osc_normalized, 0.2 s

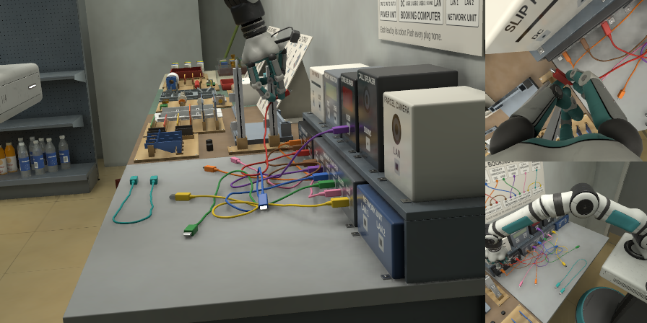R 668 450 161, 29 0 -96, -96 -2 -29, 30, tips 0 28 99, 13 -5 149, 12 17 147, -12 17 146, -11 -3 147. Base. Camera 515 -1166 379, 3 97 -23, 100 -5 -7

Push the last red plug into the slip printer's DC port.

[0.034, -0.038, -0.125, 0.000, 0.000, 0.000, 0.62, 0.000, 0.000, 0.000, 0.000, 0.000, 0.000, 0.000, 0.000, 0.000, 0.000, 0.000, 0.000, 0.000, 0.000, 0.000, 0.000, 0.000, 0.000]
